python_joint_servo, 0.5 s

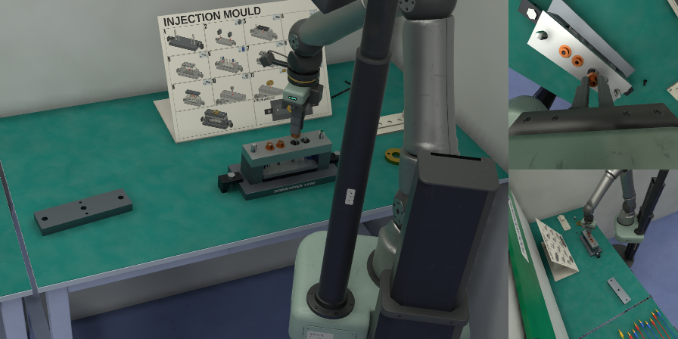R joints -21 15 18 119 -6 47 -31, 375 251 137, 0 0 -100, 96 -27 0, 13. Torso joints 469. Base. Camera -1151 245 1173, 79 5 -61, 11 -99 7
arm.servo_j([-0.375, 0.259, 0.306, 2.073, -0.112, 0.824, -0.547])
arm.gripper.move(0.013)
torso.move(0.469)
base.move(0.000, 0.000, 0.000)

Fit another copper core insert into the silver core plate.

arm.servo_j([-0.384, 0.299, 0.299, 2.095, -0.133, 0.765, -0.529])
arm.gripper.move(0.000)
